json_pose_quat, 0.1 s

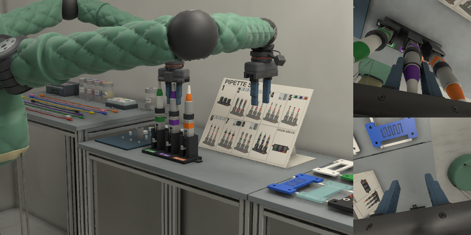R 730 -546 274, 0 0 -100, -100 -7 0, 46. L 756 -103 209, 1 0 -100, 30 -95 0, 29. Camera -619 -1731 591, 64 74 -20, 76 -65 0
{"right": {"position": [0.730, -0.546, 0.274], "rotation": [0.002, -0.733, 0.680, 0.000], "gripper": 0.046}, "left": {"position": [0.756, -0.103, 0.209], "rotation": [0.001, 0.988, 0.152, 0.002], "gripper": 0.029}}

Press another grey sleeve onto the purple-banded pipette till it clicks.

{"right": {"position": [0.731, -0.547, 0.274], "rotation": [0.002, -0.733, 0.680, 0.001]}, "left": {"position": [0.756, -0.102, 0.199], "rotation": [0.000, 0.988, 0.152, 0.001], "gripper": 0.000}}
